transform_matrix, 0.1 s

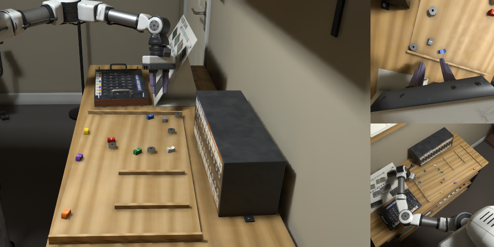R 810 97 902, 4 -29 -96, -82 -55 13, 37. Base. Camera 874 -1287 1462, 2 89 -45, 100 0 5
matrix: 0.566 -0.824 0.042 0.810 -0.783 -0.552 -0.286 0.097 0.258 0.129 -0.957 0.902; gripper: 0.037
base: 0.000 0.000 0.000

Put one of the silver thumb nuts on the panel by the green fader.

matrix: 0.343 -0.939 0.013 0.852 -0.934 -0.342 -0.106 0.084 0.104 0.024 -0.994 0.900
